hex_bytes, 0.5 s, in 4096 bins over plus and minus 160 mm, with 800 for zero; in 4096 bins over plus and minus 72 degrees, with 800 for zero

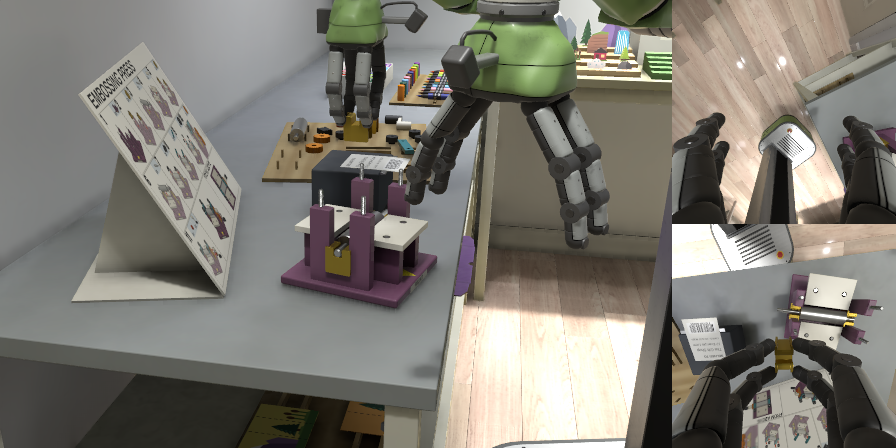R 29 231 1001, 1 100 1, -30 1 -96, 17, tips 18 -16 146, 18 17 147, -18 17 147, -18 -17 147. L 136 211 586, 0 100 0, -75 0 66, 126, tips 18 74 147, 18 -74 147, -18 -74 147, -18 74 147. Base. Camera 1229, 0 36 93, 100 0 0

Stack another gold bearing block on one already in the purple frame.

8EDDA48988048018C5F9C800800800800800800800800800800800800800800800800800800000800800800800800800800800800800800800800800800
